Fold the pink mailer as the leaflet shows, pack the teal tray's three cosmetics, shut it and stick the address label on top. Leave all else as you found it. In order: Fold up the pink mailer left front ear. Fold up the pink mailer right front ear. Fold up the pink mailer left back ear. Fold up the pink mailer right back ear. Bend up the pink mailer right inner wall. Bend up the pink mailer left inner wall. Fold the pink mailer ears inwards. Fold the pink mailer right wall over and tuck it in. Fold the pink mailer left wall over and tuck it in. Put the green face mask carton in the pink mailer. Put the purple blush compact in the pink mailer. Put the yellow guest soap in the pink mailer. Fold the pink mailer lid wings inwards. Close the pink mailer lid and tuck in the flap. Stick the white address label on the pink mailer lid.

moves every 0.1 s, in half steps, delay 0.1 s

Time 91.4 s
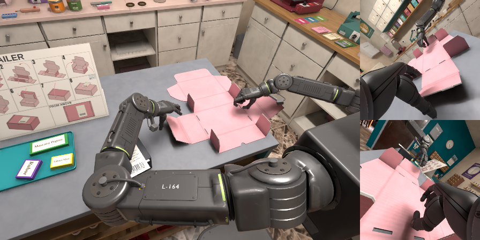C548 R576665418466594497406466493015t514520591i514559591m505536562r492534555l482533550e678627388 L499656387519597515426524437080t513510604i517411604m503412605r489413603l475417588e472609294

Rt500498503i499503505m500500504r500500501
Rt500490510i500512512m500502517r500498510l501498504
Rt499479513i501523512m499519535r498510535l501499520
Rt500475509i503522507m498546537r498534545l498520538
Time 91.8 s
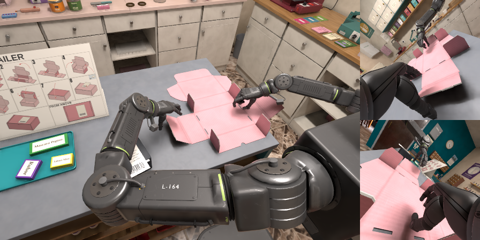C548 R576665418466594497406466493026t514514598i513568601m505536575r492532562l482532553e678627388 L499656387519597515426524437080t512511603i517411604m503410605r489410602l476412586e472609294

Rt499481503i504516501m499545523r497556532l493550532
Rt499490499m500533506r499541512l494553513
Rm500515499r501521500l497530498
Rt499498499r501510498l500511496
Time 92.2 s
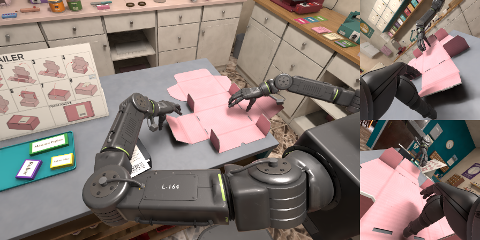C548 R576665418466594497406466493081t513491604i517587605m503585606r489583603l476581589e678627388 L499656387519597515426524437080t512511603i517411604m503410605r489410602l476412586e472609294

Rl500505497
Rm500501500
Rr500501500
hold
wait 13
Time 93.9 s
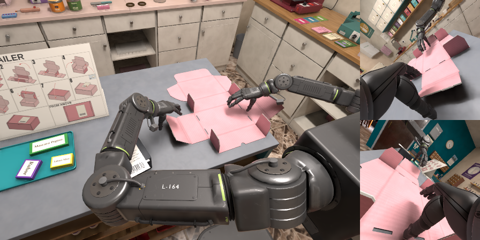C548 R576665418466594497406466493081t512490603i518587605m503590605r490590602l477586587e678627388 L499656387519597515426524437080t512511603i517411604m503410605r489410602l476412586e472609294

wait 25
R501494498t500501501i500499500m500499500r500499500l500499501 L501496498t500498501i500501500m500501500r500501500
R499470504t500511501i500494500m500493500r500494500l500495503 L497488493t500488501i500506501m500507500r500506500l500504502
R497442508503498499500t500517501i500489500m500488500r500488500l500491504e497470518 L495476487499502502500t500483501i500511501m500512500r500512500l500509504
R497426508507498497500i500490499m500487500r500488500l500491504 L495468487i500514500m500513500r500512500l500508504
R501422503509496497500t500512500i500490500m500487500r500488500l500492503 L500466493498506503500t500489500i500512500m500513500r500512500l500505503e497482505
